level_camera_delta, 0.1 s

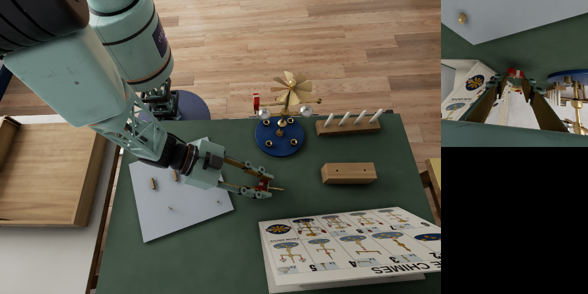R 60 756 210, 85 50 -17, 19 1 98, 43. Camera 1602, -9 91 41, 100 10 0

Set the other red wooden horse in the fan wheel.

R505468501493493503489
